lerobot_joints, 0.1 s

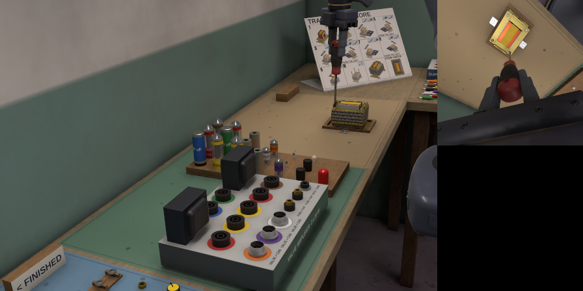R joints 48 46 54 2 80 79, 446 -413 1037, 2 3 -100, -80 60 0, 31. Torso joints 516. Base. Camera 98 1006 1329, 44 -82 -37, -89 -45 -7
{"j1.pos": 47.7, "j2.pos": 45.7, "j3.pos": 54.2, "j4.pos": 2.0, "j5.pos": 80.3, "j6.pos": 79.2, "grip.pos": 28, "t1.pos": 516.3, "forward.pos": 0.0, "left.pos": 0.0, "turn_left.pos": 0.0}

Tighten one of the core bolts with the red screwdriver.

{"j1.pos": 47.7, "j2.pos": 46.0, "j3.pos": 54.5, "j4.pos": 1.9, "j5.pos": 79.9, "j6.pos": 74.1, "grip.pos": 19, "t1.pos": 516.3, "forward.pos": 0.0, "left.pos": -0.1, "turn_left.pos": 0.0}
